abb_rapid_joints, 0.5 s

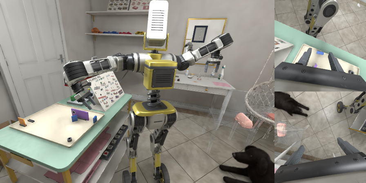R joints 30 129 -54 84 -54 79 143, 192 -649 338, 0 0 -100, 0 100 0, 110. L joints 91 133 -118 115 -74 89 -132, 64 423 134, -20 -56 -81, -94 34 0, 56. Torso joints 443. Base. Camera -748 322 560, 90 -24 -37, -25 -97 4
T_ROB_R: MoveAbsJ [29.5,128.7,-54.1,83.5,-54.5,78.6,143.0], vmax, fine, tool0;
T_ROB_R: g_MoveTo 110.0;
T_ROB_L: MoveAbsJ [91.0,133.4,-117.8,115.1,-74.0,88.9,-132.0], vmax, fine, tool0;
T_ROB_L: g_MoveTo 56.0;
Set_torso [442.6];
Set_base [0.0,0.0,0.0];

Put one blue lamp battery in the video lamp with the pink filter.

T_ROB_R: MoveAbsJ [29.7,128.6,-54.2,83.6,-54.6,78.5,143.0], vmax, fine, tool0;
T_ROB_L: MoveAbsJ [94.6,130.3,-130.4,111.2,-79.6,81.1,-135.7], vmax, fine, tool0;
Set_torso [443.4];
